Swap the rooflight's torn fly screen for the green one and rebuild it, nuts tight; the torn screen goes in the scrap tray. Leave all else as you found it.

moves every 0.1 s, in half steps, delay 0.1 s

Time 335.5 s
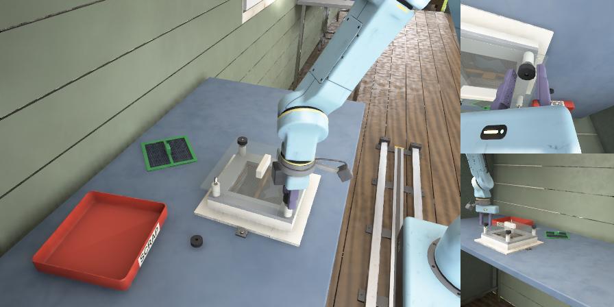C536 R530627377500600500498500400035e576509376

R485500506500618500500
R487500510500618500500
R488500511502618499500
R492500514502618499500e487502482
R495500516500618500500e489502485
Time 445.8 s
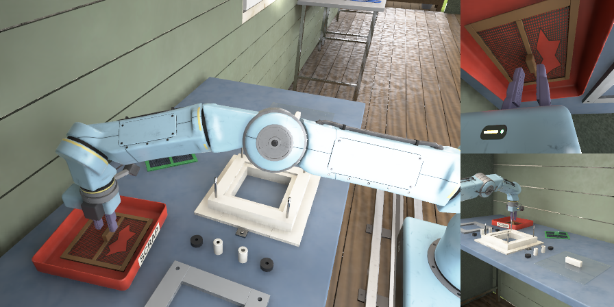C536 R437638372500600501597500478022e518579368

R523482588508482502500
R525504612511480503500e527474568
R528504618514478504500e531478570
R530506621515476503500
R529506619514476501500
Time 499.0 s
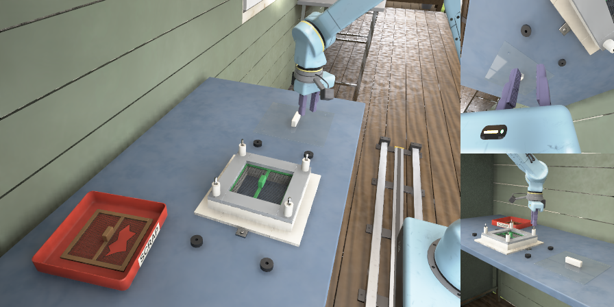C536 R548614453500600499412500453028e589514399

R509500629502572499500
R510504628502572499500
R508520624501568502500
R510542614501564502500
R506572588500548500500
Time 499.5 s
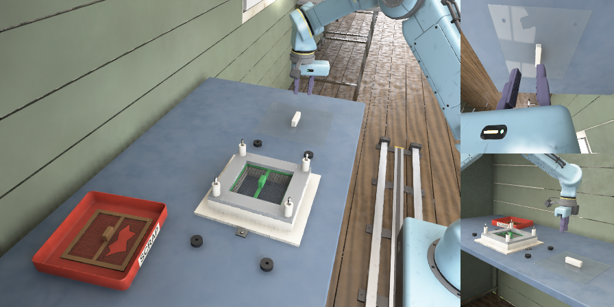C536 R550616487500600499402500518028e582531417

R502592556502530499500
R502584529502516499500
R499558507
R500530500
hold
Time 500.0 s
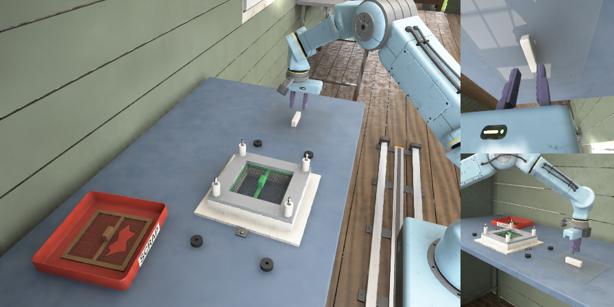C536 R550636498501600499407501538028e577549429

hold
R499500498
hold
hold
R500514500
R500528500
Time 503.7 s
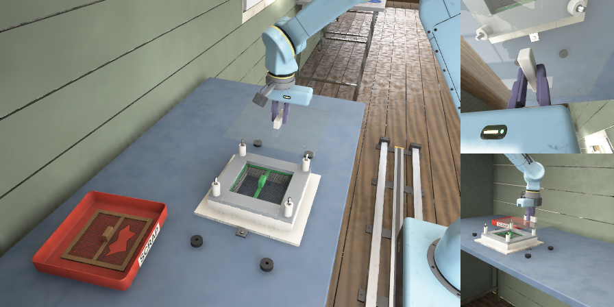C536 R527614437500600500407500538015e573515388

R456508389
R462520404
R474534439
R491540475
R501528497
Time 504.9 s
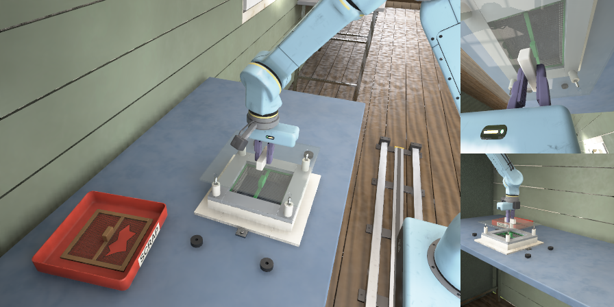C536 R517622409500600500407500537015e566514377

R500508500
R500510500
R500510500
R500510500
R500508500
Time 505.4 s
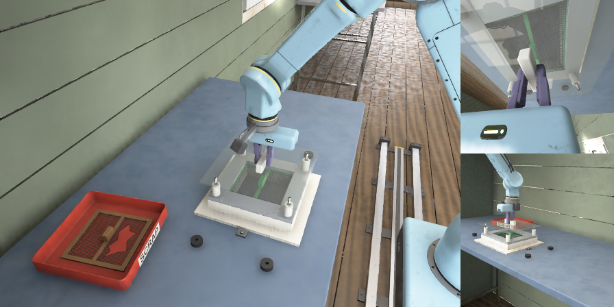C536 R516624409500600500407500537015e565515378

R502508499
R502508499
R500508500
R498506501
hold
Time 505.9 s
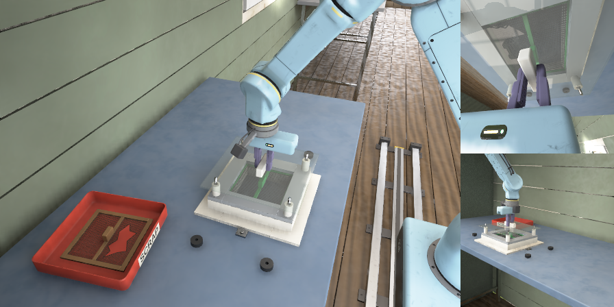C536 R517627409500600500407500537015e563517378

hold
hold
R502500499500500500510
hold
hold
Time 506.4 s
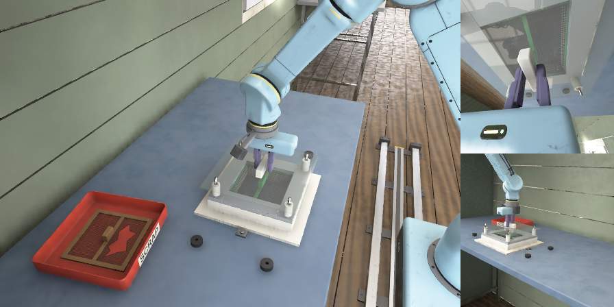C536 R517628409500600500407500537024e563517379

hold
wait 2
R497470502
R495442507502496499500
R515432522502476499500
R540444537500452500504
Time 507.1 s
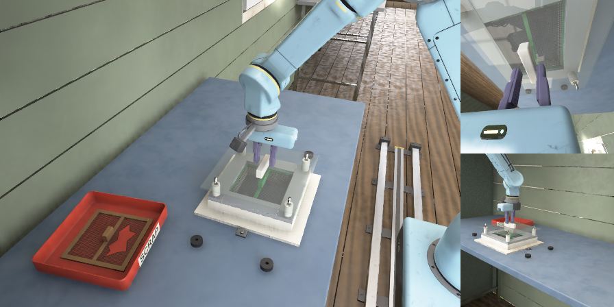C536 R516621410500600500407500536026e566514377

R560468553498432501500
R569490560498420501500
R571500563500416500500
R572500562500416500500e552498544
R572502562500416500505
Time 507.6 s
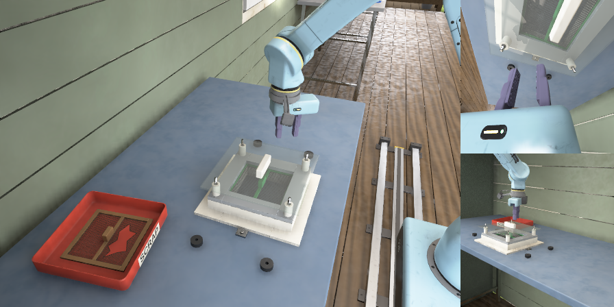C536 R531614424500600500403500475030e580510384

R572516565500414500500
R574534566500410500500
R565560557500422500500
R547588542501444502500
R526592522501468502500
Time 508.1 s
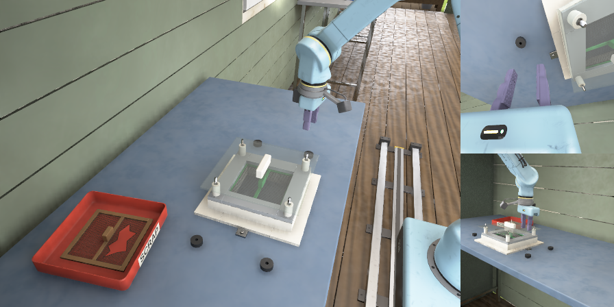C536 R550621441500600500449500414035e591514399

R511574507500488500500
R503542501
R500518500
hold
hold
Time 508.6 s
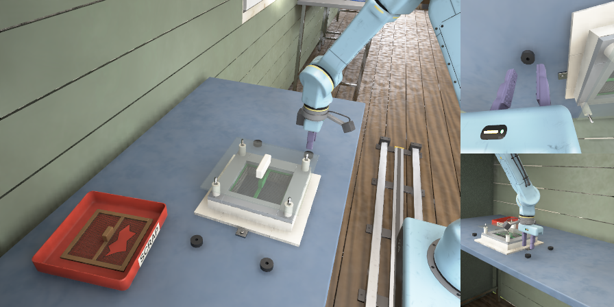C536 R554637445500600500462500407035e588521409

hold
R498514501
R498528501
R500540500
R502542499
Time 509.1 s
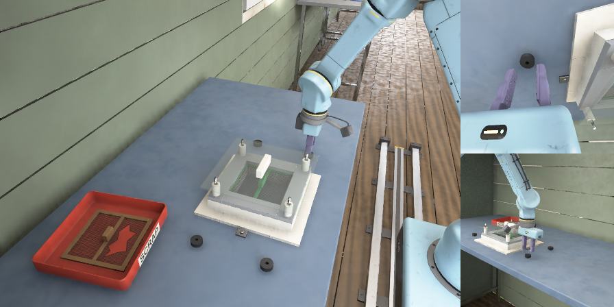C536 R554641445500600500462500407035e587523410

R502534503
R502520508
R501508506
hold
hold
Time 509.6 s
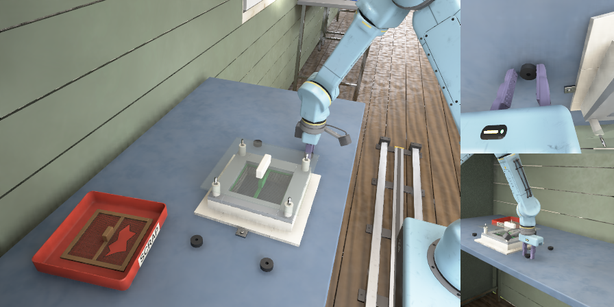C536 R554648446500600500462500407035e585527414

R500500500500498500465
hold
R500500500500500500500
hold
hold
hold
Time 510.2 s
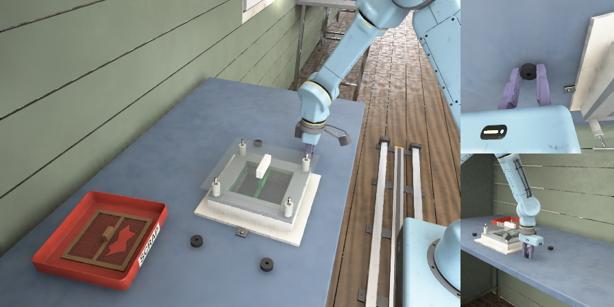C536 R554648446500600500463500407026e585527414

hold
hold
R500482500
R500462500
R500432500
R501410497500498500500
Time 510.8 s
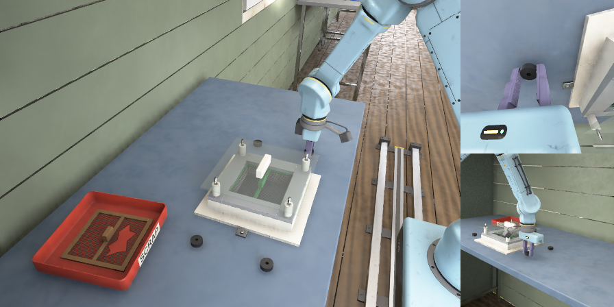C536 R554643446500600500463500407026e586525412

R500394491500492500500
R494392481500478500500
R488414454498446501500
R481438426498414501500
R479468411500398500500
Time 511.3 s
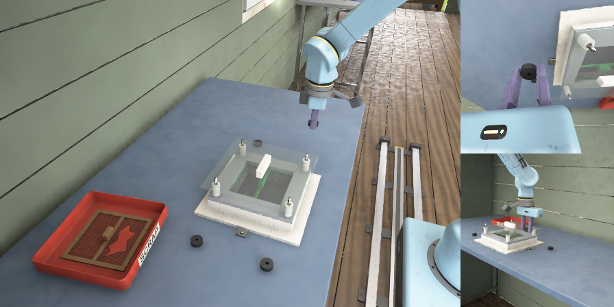C536 R553618440500600500482500402026e595512397

R478494409500396500500e515482473
R483522425499412498500
R488540447500438500500
R493546472498468501500
R498540492
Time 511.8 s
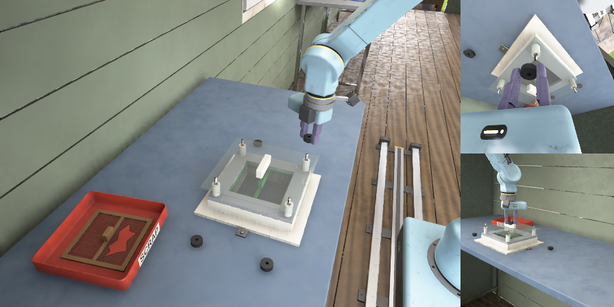C536 R548618420500600501561500420026e597508392

R500524500
R500508500500500500500
hold
hold
hold
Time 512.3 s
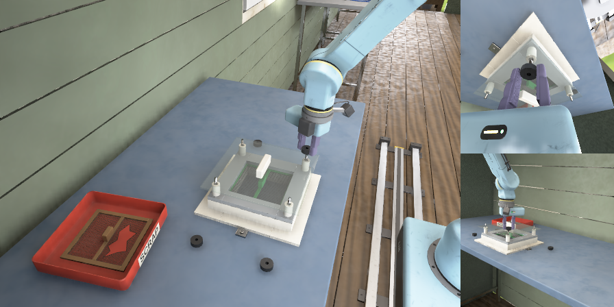C536 R548623418500600500564500423026e595510395

R504502502500472500500
R505504504500442500500
R506504506500428500500
R504504507500424500500
R504504507498422501500
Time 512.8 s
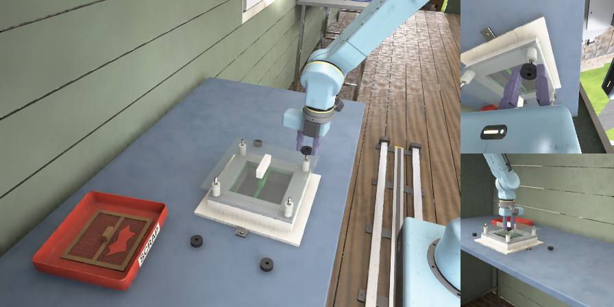C536 R549624419500600500590500457026e597511398

R503506510498422501500
R501508511500422500500
R500508509500430500500
R498506505500458500500
hold
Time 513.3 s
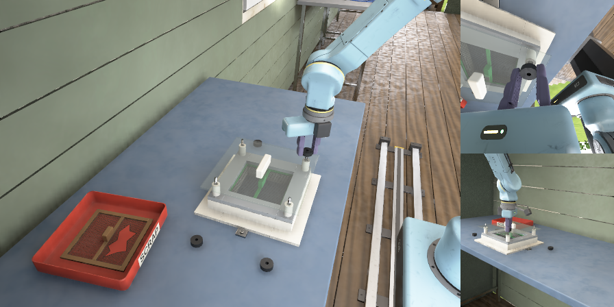C536 R549625421500600500597500523026e602514404

R500500500500498500500
hold
hold
R500504500
R499508498
R499508498
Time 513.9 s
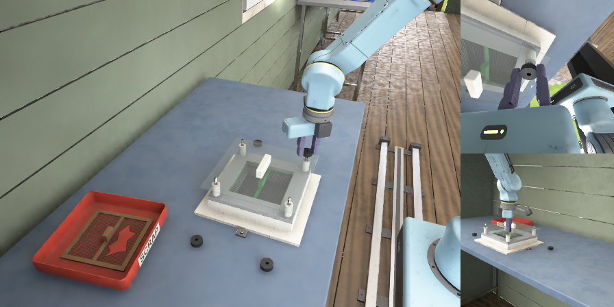C536 R549626422500600500597500526026e602515405

R500506500500508500500
R500504496500546500500
R497504490502588499500
R496504489502610499500
R491504489500616500500
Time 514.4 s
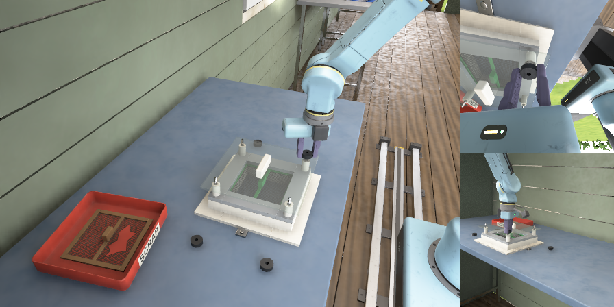C536 R549627420500600500600500493026e599514403

R490504490500618500500
R486504492502618499500e470496476
R484504495502618499500e469498478
R483502498500616500500e467498478
R482502501500616500500
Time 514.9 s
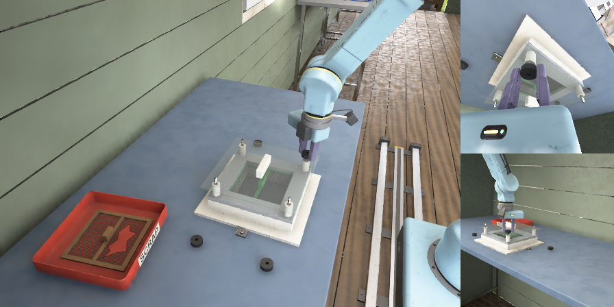C536 R548627418500600500540500408026e592511395

R481502504500618500500
R483502507500618500500
R485502511502618499500
R486502512502616499500
R490502515500616500500
